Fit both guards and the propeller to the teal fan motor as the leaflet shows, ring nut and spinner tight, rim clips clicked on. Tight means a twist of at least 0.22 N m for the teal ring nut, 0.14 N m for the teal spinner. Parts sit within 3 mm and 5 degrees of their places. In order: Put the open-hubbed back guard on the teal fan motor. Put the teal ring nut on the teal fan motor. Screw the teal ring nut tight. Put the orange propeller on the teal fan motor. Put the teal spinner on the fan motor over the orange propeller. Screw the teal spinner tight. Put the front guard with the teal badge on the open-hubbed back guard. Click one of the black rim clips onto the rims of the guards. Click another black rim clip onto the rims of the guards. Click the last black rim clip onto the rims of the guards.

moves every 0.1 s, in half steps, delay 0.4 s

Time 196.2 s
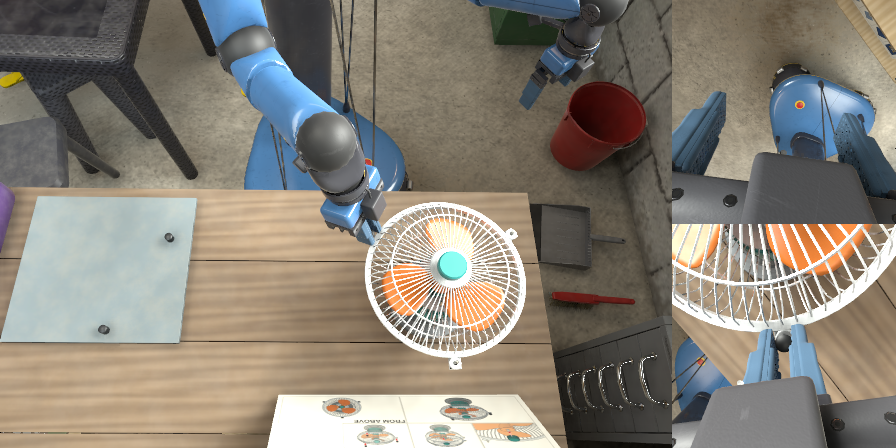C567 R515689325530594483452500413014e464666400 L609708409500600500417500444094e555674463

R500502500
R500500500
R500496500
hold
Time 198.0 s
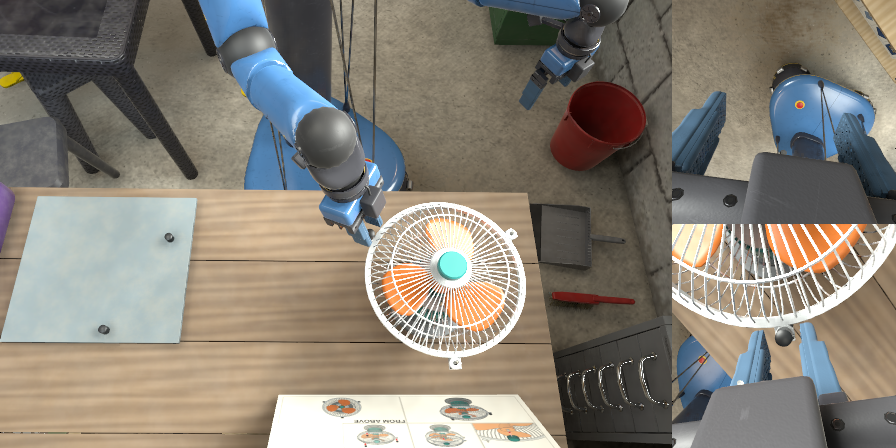C567 R514686325529594484451500413028e464666399 L609708409500600500417500444094e555674463

R399536512504530508500
R399538512507540510500
R399538514509548511500
R399540514511552511500
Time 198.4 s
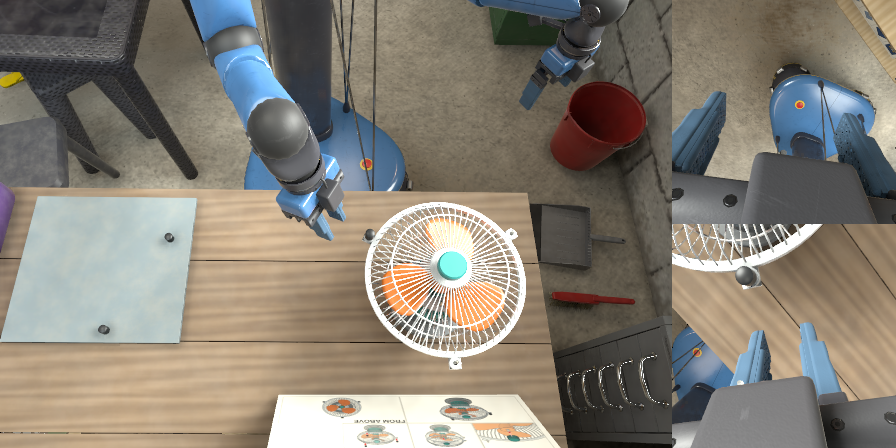C567 R496687327529594483448501415031e457669404 L609708409500600500417500444094e555674463

R399540514513554509500
R399540514515556509500
R399540516514556507500
R401542516514554505500
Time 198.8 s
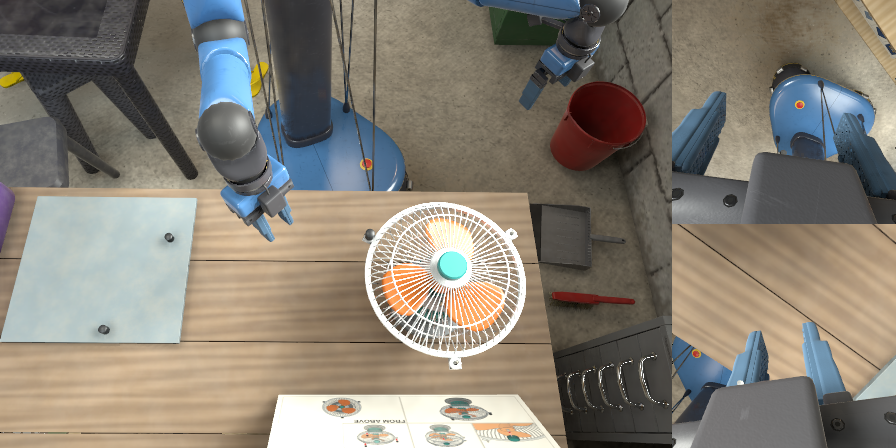C567 R474696331517597481425501433032e451672413 L609708409500600500417500444094e555674463

R403544516514552505500
R405546516514546503500
R407546514512540501500
R421540511508532501500
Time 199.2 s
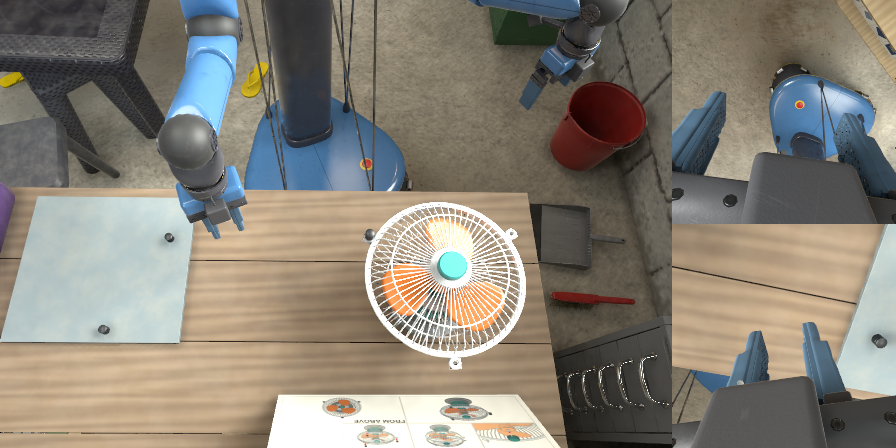C567 R451705334505599487405501470032e447673417 L609708409500600500417500444094e555674463

R440530508506522502500
R464518504504512502500
R486506501
hold
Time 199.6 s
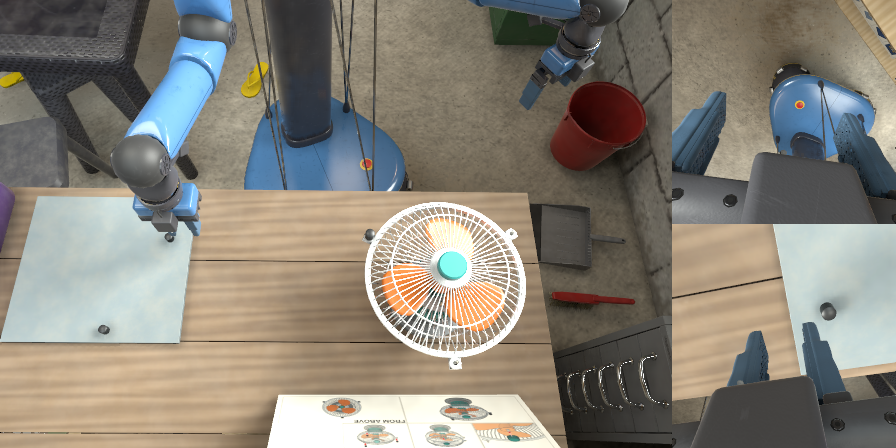C567 R428716338501600498400501509032e443672416 L609708409500600500417500444094e555674463

hold
hold
R500518502
R500534502
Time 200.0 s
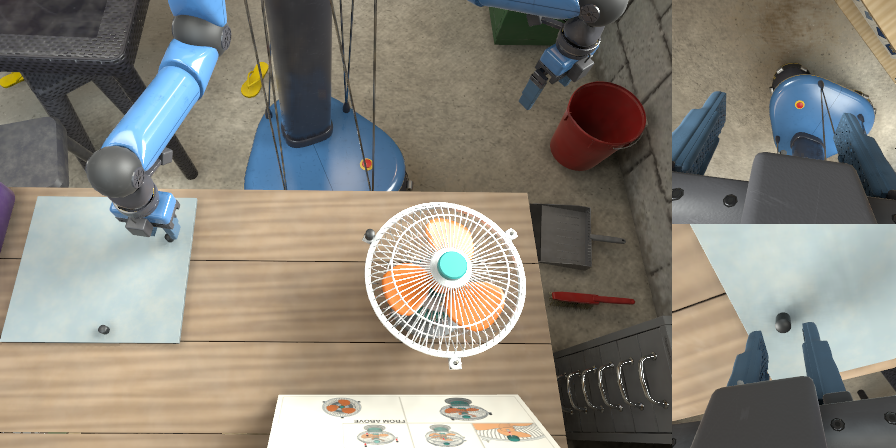C567 R421720339500600500401500517032e442672415 L609708409500600500417500444094e555674463

R500534500
R500526500498500500500
R500514500
hold
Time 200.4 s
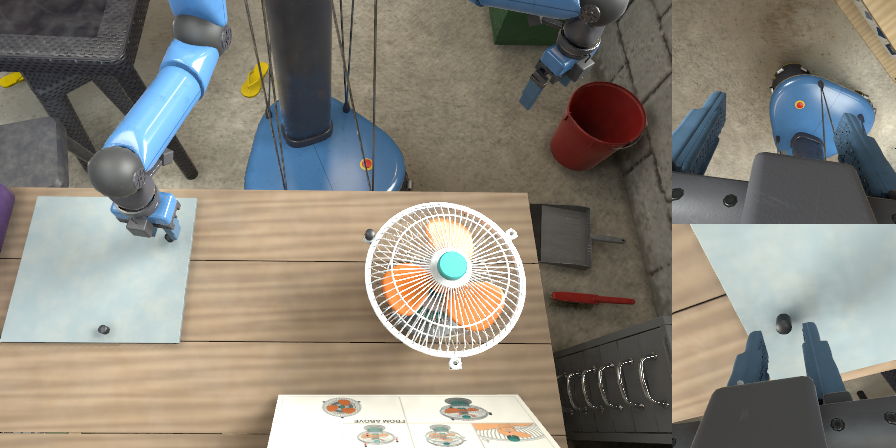C567 R421721339500600500401500516032e443672415 L609708409500600500417500444094e555674463

hold
R500500500500500500468
hold
hold
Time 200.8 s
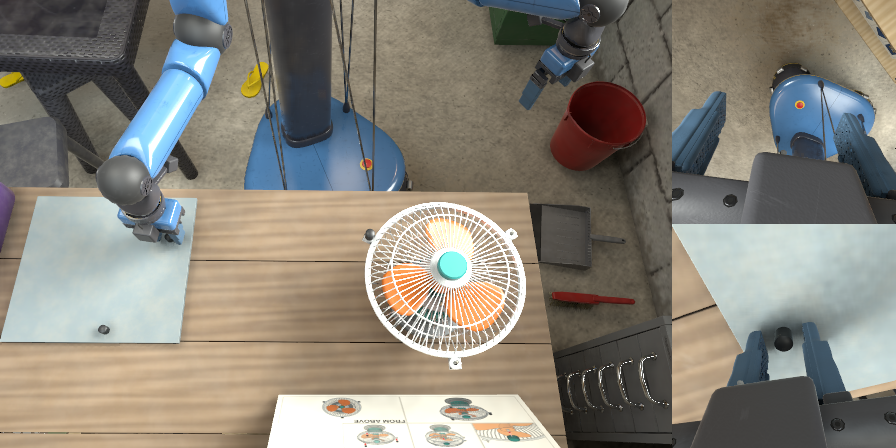C567 R421727339500600500401500516032e443672416 L609708409500600500417500444094e555674463

hold
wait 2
R500496500
R500484500
R500470500
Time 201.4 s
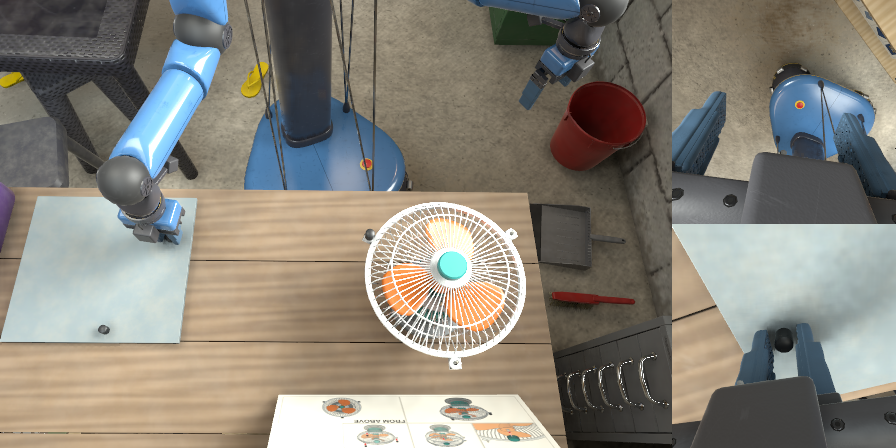C567 R421727339500600500401500516015e443672416 L609708409500600500417500444094e555674463

R500466502
R500470502
R500482500
hold
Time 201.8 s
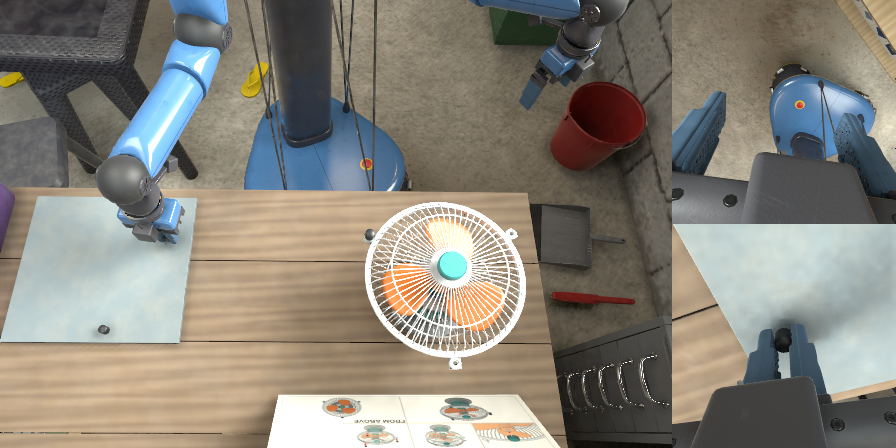C567 R421725339500600500401500516014e443672416 L609708409500600500417500444094e555674463

hold
hold
B502500500
B508500501
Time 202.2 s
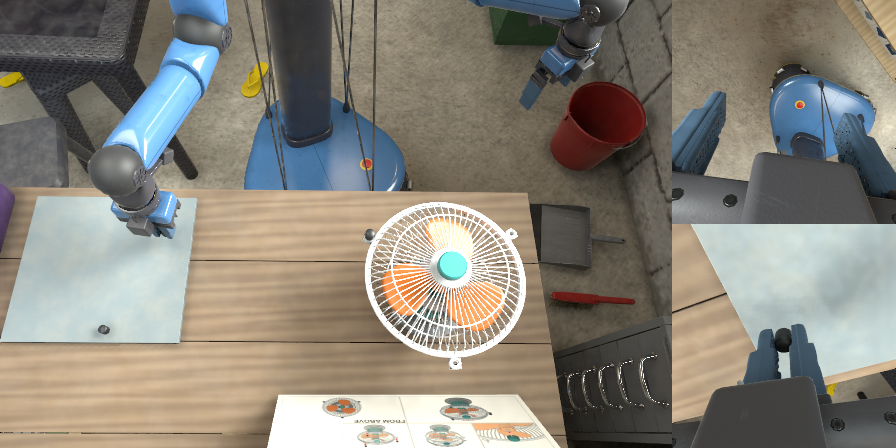C567 R421720339500600500401500516014e443672415 L609708409500600500417500444094e555674463

B515499501
B522497501
B528497501
B532497501
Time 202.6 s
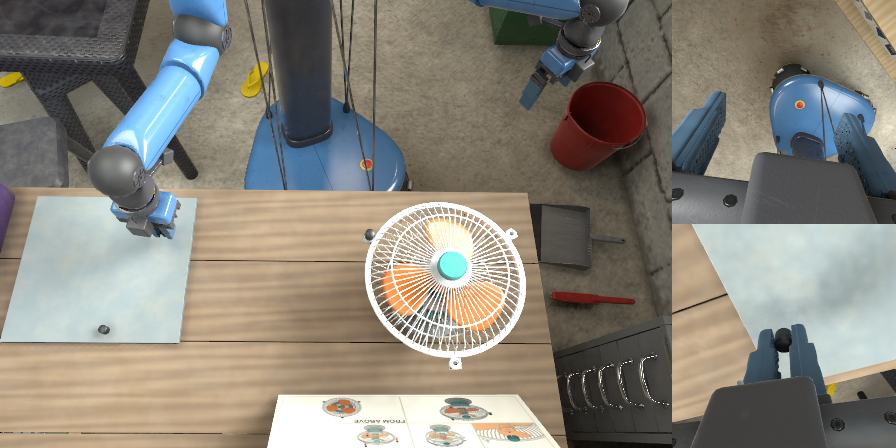C567 R421720339500600500401500516014e443672415 L609708409500600500417500444094e555674463

B533497501
B532497502
B529497502
B524498501
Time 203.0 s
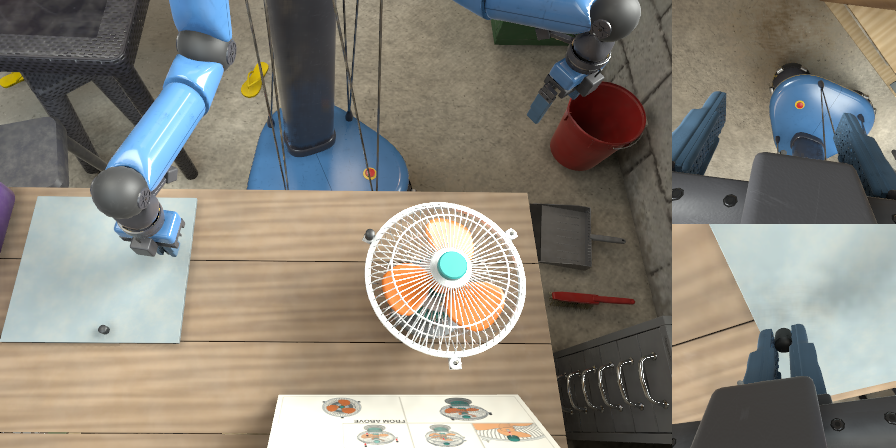C567 R425720326500600500401500516014e446672402 L612708397500600500417500444094e558674451

B517499501
B510499501
hold
hold
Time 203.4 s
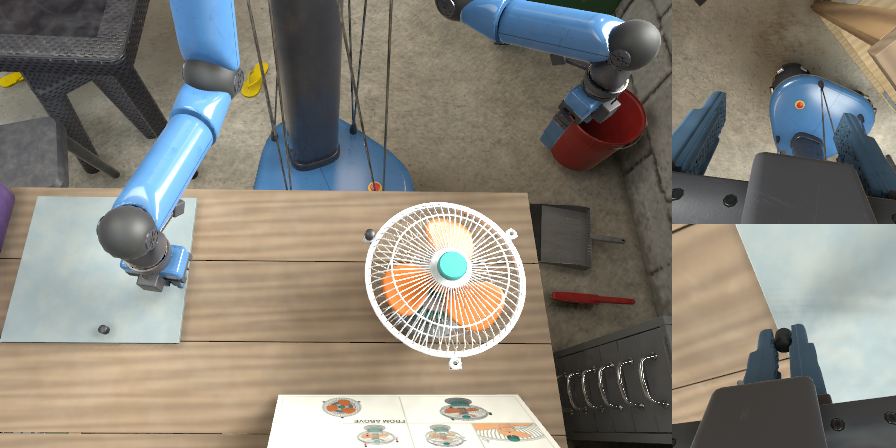C567 R429720314500600500401500516014e449672392 L616708386500600500417500444094e561674441

hold
hold
hold
hold
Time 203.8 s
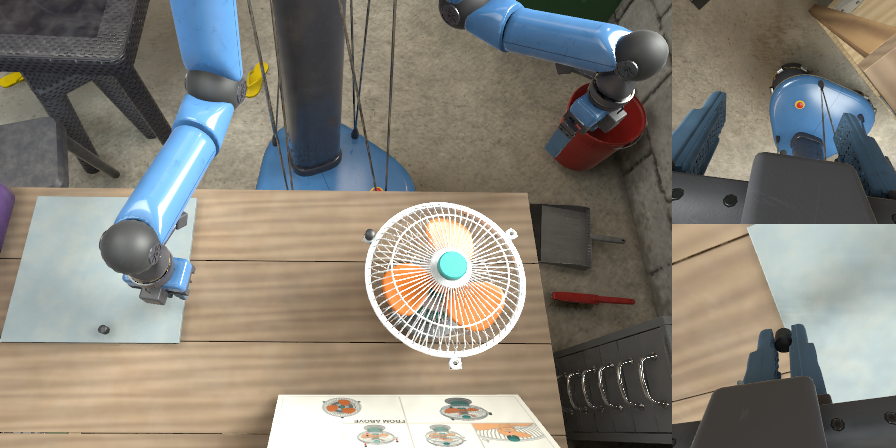C567 R430720310500600500401500515014e451672387 L617708382500600500417500444094e562674436

R523490509
R549478521
R572470531
R588466536
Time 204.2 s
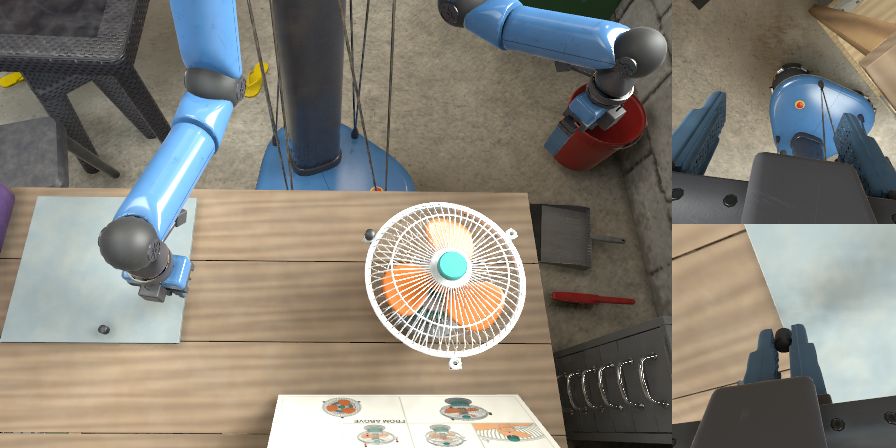C567 R430720310500600500401500515014e451672387 L617708383500600500417500444094e562674436

R594462536496506498500
R596460534492510499500
R596460532488514495500
R594458530486516493500
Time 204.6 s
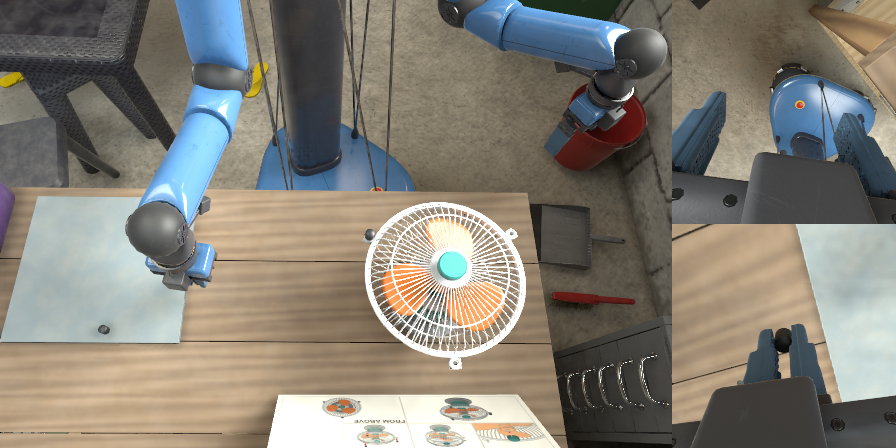C567 R445714316499600499401500515014e454673394 L617708383500600500417500444094e562674436

R596456530485518491500
R598454530487520487500
R598454528489522485500
R600456526491522483500
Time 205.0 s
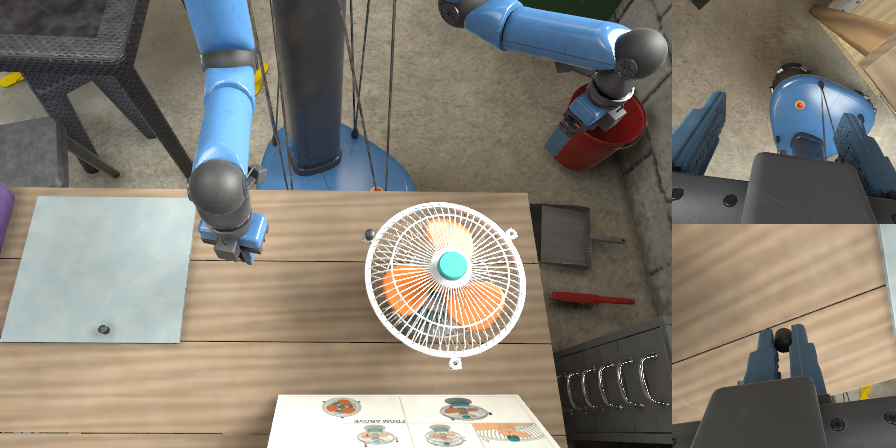C567 R464706323501600492403503524014e455674402 L617708383500600500417500444094e562674436

R602456524493522478500
R604456521495522478500
R605458519497524478500
R607460517498524476500
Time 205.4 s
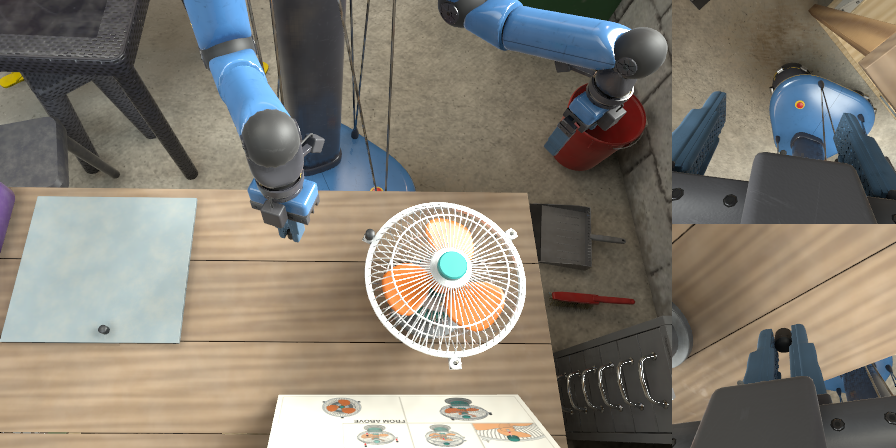C567 R488694330508598480409516540014e454674406 L617708383500600500417500444094e562674436

R607464513502522476500
R609466511507522480500
R611472505509520483500
R612478499511520485500
